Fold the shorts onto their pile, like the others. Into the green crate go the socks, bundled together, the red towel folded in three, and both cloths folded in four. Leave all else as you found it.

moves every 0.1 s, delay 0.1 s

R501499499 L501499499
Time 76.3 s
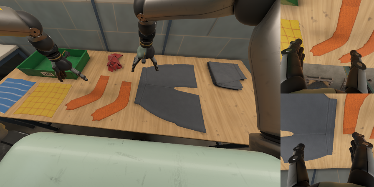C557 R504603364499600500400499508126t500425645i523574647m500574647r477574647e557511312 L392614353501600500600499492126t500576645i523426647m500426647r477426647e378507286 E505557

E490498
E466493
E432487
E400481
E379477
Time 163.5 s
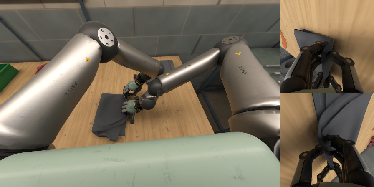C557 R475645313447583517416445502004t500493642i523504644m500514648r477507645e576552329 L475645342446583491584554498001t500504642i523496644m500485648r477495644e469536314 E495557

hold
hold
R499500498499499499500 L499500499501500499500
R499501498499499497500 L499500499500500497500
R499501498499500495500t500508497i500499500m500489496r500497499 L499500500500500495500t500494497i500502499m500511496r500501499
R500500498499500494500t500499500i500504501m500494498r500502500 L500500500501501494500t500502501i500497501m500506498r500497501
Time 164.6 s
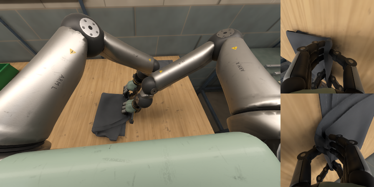C557 R476646313457589514410457502012t500485644i523513646m500514647r477513646e568546331 L477646342457590493590543498009t500514644i523487646m500487647r477487646e460533316 E495557

R503500500499500493500t500498500i500502500m500502500r500503500 L503500499501500493500t500501500i500499500m500498500r500498500
R503500500499499493500t500497500i500504500m500505501r500504500 L503500498500500493500t500503500i500495500m500495500r500495500
R503500499499499493500t500499500i500502500m500503501r500501500 L503501498500500493500t500501500i500498500m500498500r500498500
R503500499499500493500t500496500i500505500m500505500r500504500 L503501499501501493500t500504500i500495500m500495500r500496500
R504500499499500492500t500499500i500501500m500501500r500501500 L503500499501501492500t500501500i500499500m500498500r500499500
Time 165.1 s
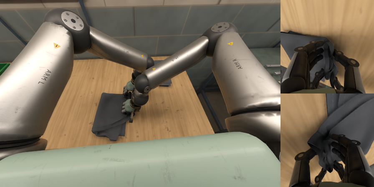C557 R478647313469594512405469502023t500479645i523519647m500519647r477520647e560542331 L479647342469595494595531498020t500520645i523482647m500482647r477482647e451531317 E495557

R504500500499500492500t500496500i500504500m500504500r500503500 L504500498501500492500t500504500i500496500m500496500r500496500
R504500500499500492500t500499500i500501500m500501500r500501500 L504501498500500493500t500501500i500499500m500499500r500499500
R505501499499500492500t500496500i500504500m500504500r500504500 L505501499500500493500t500505500i500496500m500496500r500496500
R507501499499500493500t500499500i500501500m500501500r500501500 L506500499500500492500t500501500i500499500m500499500r500499500
R508500499499500493500t500496500i500504500m500504500r500504500 L508500498501500492500t500504500i500496500m500496500r500496500
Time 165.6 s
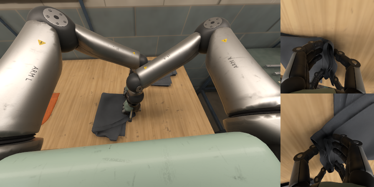C557 R481647313483598509402483502030t500475645i523523647m500523647r477523647e552539331 L482647342482598495598518498027t500523645i523478647m500478647r477478647e442530318 E495557

R509499499499500493500t500499500i500501500m500501500r500501500e489492498 L509500498501500493500t500501500i500499500m500499500r500499500
R513499500499500494500t500496500i500504500m500504500r500504500e494493498 L512499498501500494500t500504500i500496500m500496500r500496500
R517499499499500494500t500499500i500501500m500501500r500501500e503495500 L516499499501500494500t500501500i500499500m500499500r500499500
R521499499499500495500t500496500i500504500m500504500r500504500 L521500499500500495500t500504500i500496500m500496500r500496500
R524498499499500495500t500494500i500506500m500506500r500506500 L525498499500500495500t500507500i500494500m500494500r500494500
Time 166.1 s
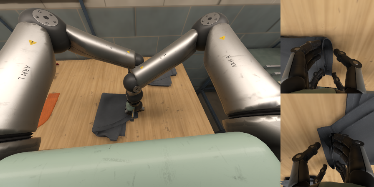C557 R488648313495600507400495502037t500472646i523527647m500527647r477527647e550536330 L489648342495600497600505498035t500527645i523474647m500474647r477474647e437532318 E495557

R523492499501500496500t500491500i500509500m500509500r500509500 L524492499t500510500i500491500m500490500r500490500
R519485498502500498500t500500499i500499500m500499500r500499500 L519485499500500498500t500500499i500501500m500500499r500500499
R511478498502500498500t500499500i500501500m500501500r500501500 L511478499499500498500t500501500i500499500m500499500r500499500
R502475499503500497500t500499500i500501500m500501500r500501500 L501474499499500498500t500502500i500499500m500499500r500499500
R496473499503500497500t500494500i500506500m500506500r500506500 L496472500499500497500t500506500i500494500m500494500r500494500
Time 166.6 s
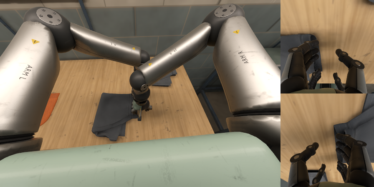C557 R498642313500600509400500502047t500467645i523531647m500531647r477531647e555531329 L499642341500600496600500498046t500532645i523469647m500469646r477469646e440530318 E495557

R494473498502500497500t500499500i500501500m500501500r500501500e491478493 L494473499498500497500t500501500i500499500m500499500r500499500
R492474498500500498500t500497500i500503500m500503500r500503500 L491474500499500498500t500503500i500497500m500497500r500497500
R490476497i500501500m500501500r500501500 L486476500m500499500r500499500
R488481496498500500500t500495500i500505500m500505500r500504500 L482481501501499501500t500505500i500495500m500495500r500495500
R487485496497499501500t500499500i500501500m500501500r500501500 L479485502t500501500i500499500m500499500r500499500
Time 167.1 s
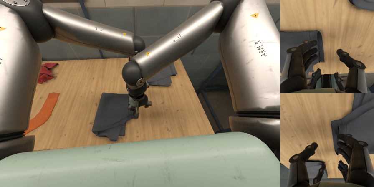C557 R495628312504599511400504502055t500463645i523535647m500535647r477535647e552520326 L495628342504600495600496498054t500536645i523465647m500465647r477465647e432522315 E495557

R486488496497499501500t500496500i500504500m500504500r500504500 L476488503501500501500t500504500i500496500m500496500r500496500
R486490495498500501500t500498500i500501500m500501500r500501500 L475490504501500501500t500502500i500499500m500499500r500499500
R485491494498500501500t500495500i500504500m500504500r500505500 L474491504501499501500t500505500i500495500m500495500r500495500
R486493494t500498500i500501500m500501500r500501500 L475492503501500501500t500502500i500499500m500499500r500499500
R486494494498500501500t500496500i500504500m500504500r500504500 L475494504501500501500t500504500i500496500m500496500r500496500
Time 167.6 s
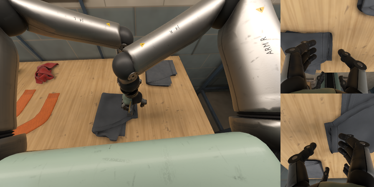C557 R488622310502600506400502501062t500459645i523539647m500539647r477539647e549518325 L482622344503600497600497499061t500540645i523461647m500461647r477461647e422516311 E495557

R486495494t500498500i500502500m500502500r500501500 L474494504t500502500i500499500m500499500r500499500
R486496494499499501500t500495500i500505500m500505500r500505500 L474495504501499501500t500505500i500495500m500495500r500495500
R486496494499499501500t500498500i500502500m500502500r500502500e489497497 L473496504t500502500i500498500m500498500r500498500
R487496494498500500500t500496500i500504500m500504500r500505500 L474496504t500504500i500496500m500496500r500496500
R487497494t500498500i500502500m500502500r500502500 L474496504501500501500t500502500i500498500m500498500r500498500
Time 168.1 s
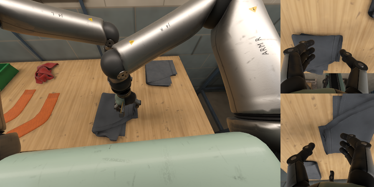C557 R480619307501600504400501500071t500455645i523544647m500543647r477543647e543517324 L468619347501600499600499500070t500545645i523457647m500457647r477457647e412514308 E495557

R487498494499500501500t500496500i500503500m500504500r500503500 L474498504t500504500i500496500m500496500r500496500
R487498494t500498500m500502500 L475498504t500502500i500498500m500498500r500498500
R487498494499500501500t500497500i500502500m500502500r500502500 L475498504t500503500i500497500m500497500r500497500
R487499494 L476498504501500501500
R490499496499500501500 L482499503m500499500r500499500
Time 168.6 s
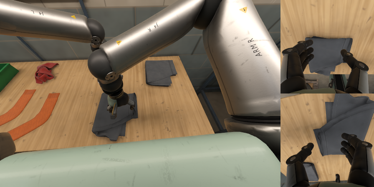C557 R472618304501600501400501500078t500452645i523547647m500547647r477547647e537517323 L453618350501600499600499500077t500548645i523453647m500453647r477453647e403514303 E495557

R494499497 L488499501
R499499498
hold
hold
L501499499
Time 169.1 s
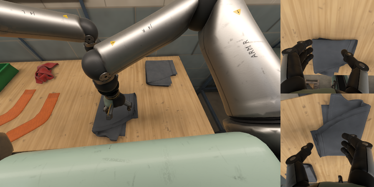C557 R469618303500600500400500500079t500450645i523547647m500547647r477547647e535518322 L447618351500600500600500500079t500549645i523452647m500452647r477452647e400514302 E495557

hold
hold
hold
R502500499
hold
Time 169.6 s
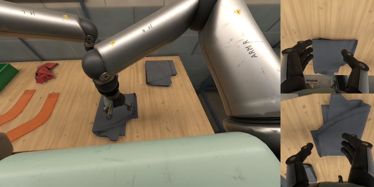C557 R469618303500600500400500500079t500450645i523547647m500547647r477547647e535518322 L447618351500600500600500500079t500549645i523452647m500452647r477452647e400514302 E495557

hold
hold
B499504500
B496515500
B492529500
B488542499
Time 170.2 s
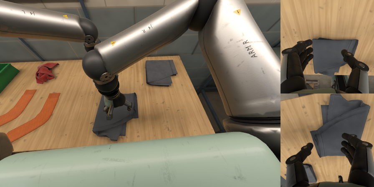C557 R469618303499600500400499500079t500450645i523547647m500547647r477547647e533518322 L447618351499600500600501500079t500549645i523452647m500452647r477452647e398513301 E495557

B486550499
B485551500
B486548500
B489539499
B493526499
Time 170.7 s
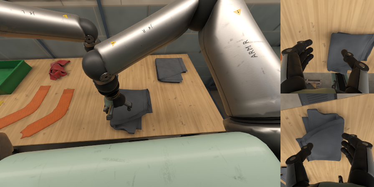C557 R470618303500600500400500500079t500450645i523547647m500547647r477547647e536518323 L448618351500600500600500500079t500549645i523452647m500452647r477452647e401514302 E495557

hold
hold
hold
hold
hold
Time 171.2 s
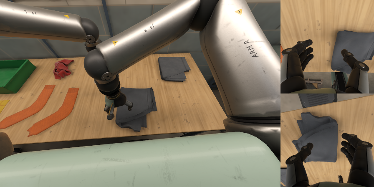C557 R470618303499600500400499500079t500450645i523547647m500547647r477547647e535518322 L448618351500600500600500500079t500549645i523452647m500452647r477452647e400514302 E495557

hold
hold
hold
hold
hold
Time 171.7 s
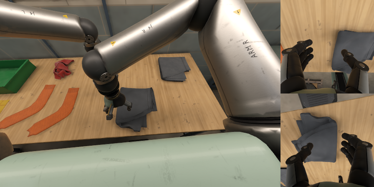C557 R469618303500600500400500500079t500450645i523547647m500547647r477547647e535518322 L447618351500600500600500500079t500549645i523452647m500452647r477452647e400514302 E495557

R499500500t500501500m500499500r500499500 L504500498t500499500i500501500m500501500r500501500
R497502501500500499500t500503500i500499500 L507502497500500499500t500498500m500502500r500502500
R496504502t500501500i500500499m500500499r500501500 L512504497t500499500i500499500m500501500r500501500
R494506504500500498500t500505500i500498500m500498500r500499500 L515506497500500498500t500495500i500502500m500502500r500502500
R493508505500500498500t500500499i500499500m500499500 L517508496500500498500t500499500i500501500
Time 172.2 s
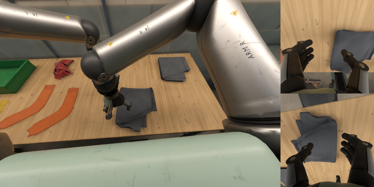C557 R468619304501600500400501500077t500452645i523547647m500547647r477547647e533519322 L450619351501600500600499500077t500548645i523452647m500453647r477453647e401514303 E495557

R493510504500500498500t500503499i500496500m500496500r500496499 L517510495500500498500t500497500i500504500m500505500r500505500
R493513504501500498500t500503500i500495500m500495500r500496500 L517513496500500498500t500497500i500504500m500505500r500505500
R493517504501500498500t500505500i500495500m500495500r500495500 L517517496500500497500t500496500i500506500m500505500r500505500
R494522504500500497500i500495500m500495500r500495500 L515522497500500497500t500496500m500505500r500505500
R495526504500500497500t500504500i500495500m500495500r500495500 L513526497500500496500t500496500i500505500m500505500r500505500
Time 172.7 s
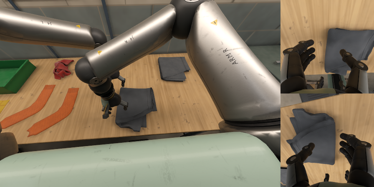C557 R464626307505600500400505500069t500456645i523542647m500542647r477543647e525523321 L459626349505600500600495500068t500544645i523457647m500459647r477459647e403519306 E495557

R498530502500500497500t500505500i500496500m500496500r500495500 L508530498t500496500i500505500
R500532500t500503500i500499500m500499500r500498500e487519499 L504533498501500498500t500499500i500501500m500501500r500501500
R501533499t500510499i500495500m500495500r500495500 L502533498t500493499i500503499m500504499r500504499
R501531499t500502500i500499500m500499500r500499500 L501530499t500499500i500502500m500501500r500501500
R501524499t500506499i500496499m500496499r500496499 L501523499500500500500t500497500i500502500m500502500r500502500
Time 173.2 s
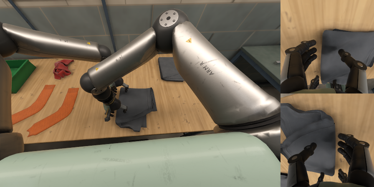C557 R462643308510599500401510500057t500462645i523537647m500537647r477537647e518533320 L463643348510600500600490500059t500540645i523462647m500463646r477463646e405531311 E495557

R501514499t500498500i500501500m500501500r500501500 L500515499t500499500m500499500r500499500
R501506499i500501500r500501500 L501506499t500499500
Lr500499500
Rt500497500
Rt500497501
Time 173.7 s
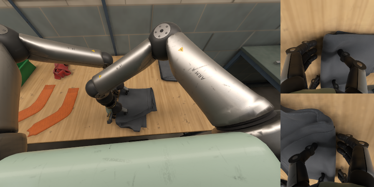C557 R462651308510600500400510500055t500464644i523536646m500536647r477536646e516539321 L463650348510599500599490500056t500538645i523464647m500464646r477464646e405536312 E495557

hold
R501500500 L501501499
R501501500
R501501499 L500501499
hold
hold
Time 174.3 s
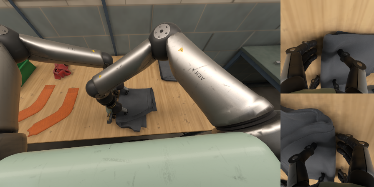C557 R462651308510600500400510500057t500462645i523536646m500536647r477536646e516539321 L463651348510599500599490500056t500538645i523464647m500464646r477464646e405536312 E495557

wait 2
R501501499i500501500 L501501499
R501502499t500500499 L501502499
hold
Ri500502501
hold
Rt500500501
hold
Rt500502500i500499500m500499500r500498500 Lt500498500i500502500m500501500r500502500
R502502499t500502500r500499500 L501502499i500501500r500501500
R503502499500500499500t500507499i500496500m500496500r500496500 L502502499t500492499i500504500m500504500r500504500
R505502499t500514498i500493499m500493499r500493499 L503501499500500500500t500486497i500507499m500507499r500506499
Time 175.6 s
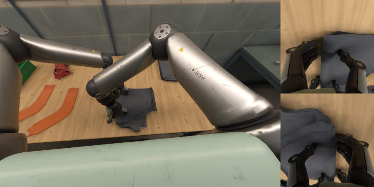C557 R462651308509600500400509500056t500462645i523535646m500535646r477535646e516539321 L463651349510599500599490500055t500537645i523464647m500464646r477465646e405536312 E495557

R505502499t500515497i500492499m500492499r500492499 L503501499t500485497i500508499m500507499r500507499
R504501499500500498500t500518496i500489499m500490499r500490499 L503501499500500500500t500483496i500510498m500509499r500509499
R503500499t500517496i500489499m500490499r500490499 Lt500483496i500510499m500510499r500510499
R503500499i500490499m500490499r500490499 L502501498500500500500t500485497i500509499m500509499r500510499
R503500499501500499500t500509498i500492499m500492499r500492499 L502501498500500499500t500488497i500508499m500508499r500508499
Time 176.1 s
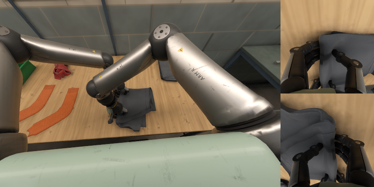C557 R464652308511599499401511500024t500481641i523523645m500523645r477523645e516539321 L464651348512599500599488500026t500520641i523477645m500476645r477476645e405536312 E495557

R503500500t500503500i500495500m500495500r500495500 L503501499t500493499
R503500499500500499500t500500501m500498500 L503501499t500498501i500504500m500504500r500504500
R504500499t500498502i500500501m500500501r500499501 L504501499499500499500t500501502i500502501m500502501r500502501
R504500499500500499500t500493503i500503501m500503501r500502501 L504501499
R504500500t500492504i500503501m500502501r500502501 L504501499500500499500m500502500
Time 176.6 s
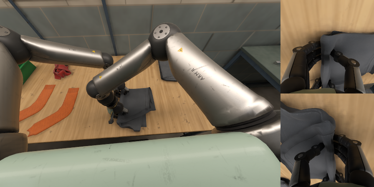C557 R465652308513599500401513501019t500483642i523519646m500520646r477520646e516539321 L465651348514599500599486500018t500515642i523481646m500480646r477480646e405537312 E495557

R504500500500500498500t500495503i500500501m500500501r500499501 L504501499500500499500t500499501i500503500m500503500r500503500
Rt500500501i500499500m500499500r500498500 L504501499500500498500t500494499i500505499m500506499r500505499
R504501499500500498500t500509497i500494498m500495498r500494498 L504501499500500498500t500491497i500507498m500507498r500507498e499502500
R505501499500500498500t500517494i500490497m500491497r500490497 L503502499500500498500t500488495i500509497m500509497r500509497e500500500
R504500499500500498500t500517493i500490497m500491497r500490497 L503502499500500498500t500488496i500509498m500509498r500508498e499503500
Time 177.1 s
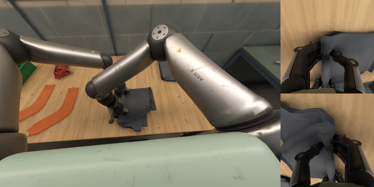C557 R466652308517599500401517500019t500483643i523518646m500519645r477518646e515539320 L467651348517599500599483500012t500512642i523484645m500482646r477484645e404537312 E495557

R503500499500500498500i500492498m500492498 L504501499500500498500r500507498e499503500
R503500499500500498500t500511495i500493498m500492498r500492497 L503501499500500498500t500491497i500507498m500509498r500506498e499503500
R502500499500500498500r500492498 Li500508497r500507498
Li500507498
Rt500511496m500492498 Lr500505499
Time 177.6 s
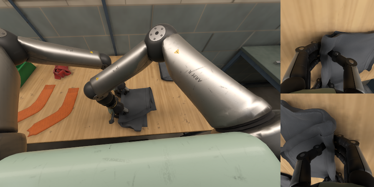C557 R467651308520598500402520500010t500489641i523513645m500516645r477514645e513539319 L468651348520598500598480499008t500509641i523487645m500484646r477487645e403537312 E495557

R502500499 Lr500506498
Lt500490496i500508498m500510497
Ri500493498m500491497r500492497 Lr500507498
Rt500512495
hold
Lt500489496i500508497m500510497
Rr500491497
hold
R502499499 L503500499t500489495m500511496r500507497
R502494499i500493498 L503495499
R504488499500500501500 L504489499
R506478500500500502500e511483503 L505479499500499501500m500511497r500507498
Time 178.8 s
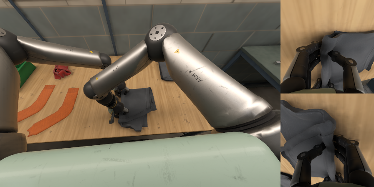C557 R467650308520598500402520500009t500489642i523513645m500516646r477514646e513538319 L468650348520598500598480499007t500509642i523488645m500484646r477488645e403537311 E495557

R508471500e515476503 L507471500500499502500
R509468499501499501500 L509467500i500507498
R510468499501499499500m500491497 L509467500500500500500t500488495
R511469500501500498500e509476497 L510469500500500498500
R513469500501500497500e507469492 L513470501500500497500i500507497
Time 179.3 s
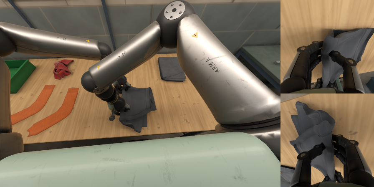C557 R471636308518598501402518499009t500489642i523513645m500516646r477513646e520527320 L471636348518598500598482500006t500509642i523489646m500486646r477489645e404528310 E495557

R514470500501500497500e508470491 L515470501500500497500m500511496r500507497
R515470500501500497500e509474492 L516470500500500497500t500487494i500508497
R517471500501500497500t500513494e509471489 L517471500500500497500
R518472500501500497500m500491497e509471488 L518472501500500498500
R518472500501500496500e511475490 L519472501501500497500
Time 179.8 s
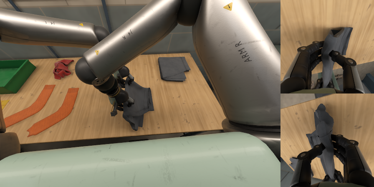C557 R479620309523597503403523500009t500489642i523512645m500515646r477513646e525511315 L479620349524597500597476500006t500509643i523490646m500486646r477489645e404521307 E495557

R518472501501500496500i500493497e509474487 L519472502501500496500
R519473502501500496500e509472483 L519473503501499496500
R520474504501500496500e511475484 L520474505501499496500
R521475505501500496500i500493498 L521475506502499496500
R522475506502499496500e511479485 L522476507502499497500
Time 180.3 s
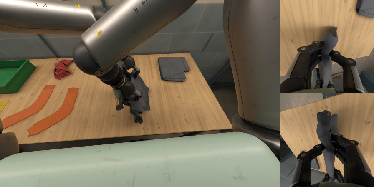C557 R489605311530595505405530500009t500489642i523512645m500515646r477513646e532496308 L489605351530595502595470500006t500509643i523490646m500486646r477489645e408516307 E495557

R523477507502499496500e509476480 L523477508502500496500
R523478507501500496500e509480482 L523478509502500496500
R523480509501500495500m500490497 L523480510502499495500
R524482511502499494500r500491497 L525482512502499495500r500507498
R524484514502499494500e502489487 L524484515503499494500
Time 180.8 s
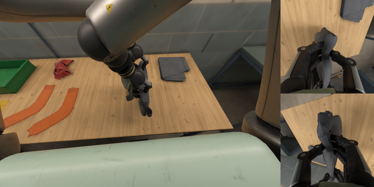C557 R501593316537593509407537500009t500489642i523512645m500515646r477513646e538486300 L501593356537593505593463500006t500510643i523490646m500486646r477490645e413513308 E495557

R522485516502499494500e497486480 L522486517503499494500
R521485518502499494500i500493497e494489482 L521486519503498494500
R521486519502499494500e495494489 L521487520503498494500
R522489520502499494500 L521490521503499494500
R523491520502499494500 L523492521503499494500
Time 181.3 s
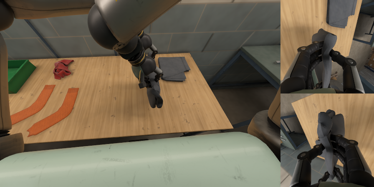C557 R513586326546588512412547499009t500489643i523512645m500515646r477513646e539479291 L513585366547588510588453501006t500510643i523490646m500486646r477490645e421513310 E495557

R523494520503499494500 L523494521503498494500
R524496519503499493500 L524496520503498494500
R525498517501500493500i500493498 L525498518502499494500
R526499517501500494500 L526499518502499493500
R527500516501499494500e497503504 L525500517502499494500
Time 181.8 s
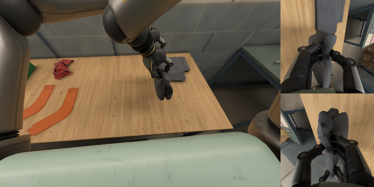C557 R526583338556582515417556500008t500489643i523511645m500515646r477513646e538480291 L526583377556582514583444500006t500510643i523490646m500486646r477490645e430518314 E495557

R528499516501499494500t500514494e496503504 L526499517502499494500t500486493
R527499514501499494500e497505505 L526499516502499494500
R526499513501499494500 L525500515502498494500
R520499510501500495500m500490497 L519500511501498496500
R513499506501500497500 L511499507501499497500
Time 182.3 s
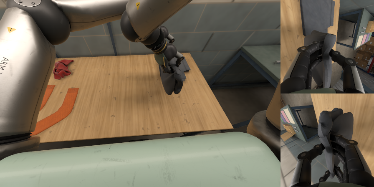C557 R541583347563575517424564499008t500489643i523511646m500515646r477513646e538481293 L540583387564575516576435500006t500510643i523490646m500486646r477490645e442525316 E495557

R505499501i500492497r500490496 L504499502
hold
Rt500515493
hold
hold
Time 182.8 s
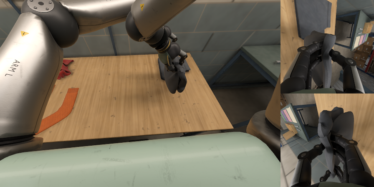C557 R545583349565574517425566500008t500489643i523511645m500514646r477513646e539481294 L544583389566573517575433500006t500510643i523490646m500486646r477490645e445526317 E495557

L499499500
hold
hold
hold
hold
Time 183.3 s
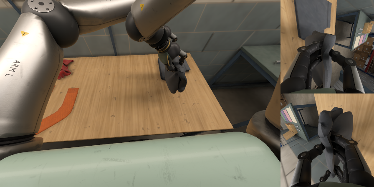C557 R545583349565574517425566500008t500489643i523511645m500514646r477513646e538481294 L544583389566573517575433500006t500510643i523490646m500486646r477490645e445526316 E495557

hold
hold
B502498500
B509492500
R500500499500500499500 B518484500
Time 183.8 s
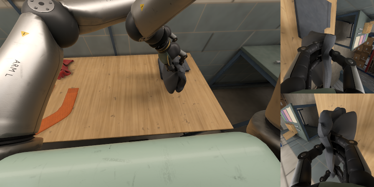C557 R545583349565574517425566500008t500489643i523511645m500514646r477513646e539481294 L544583389566573517574433500006t500510643i523490646m500486646r477490645e446526317 E495557

B527475499
B534468499
B540463499
B544460499
B547457499
